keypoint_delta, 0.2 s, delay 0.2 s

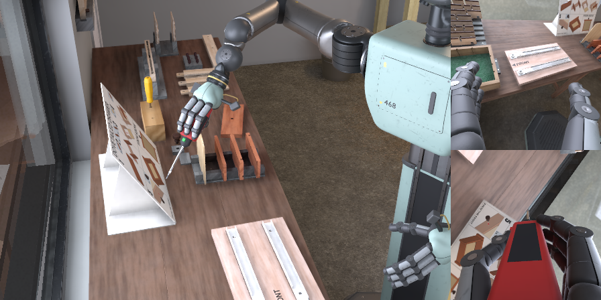R -111 893 1461, -46 72 -52, -26 -67 -69, 36, tips 0 -25 144, 23 24 147, 0 29 146, -23 27 146. L 364 953 1031, -84 48 25, 22 -12 97, 126, tips 0 76 145, 23 -74 147, 0 -74 147, -23 -74 147. Base. Camera 1204, -1 55 84, 100 2 0

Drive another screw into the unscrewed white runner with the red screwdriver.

R489516407523489466531507490t500530486i500481494m500489497r500481495 L500500500 B500500500
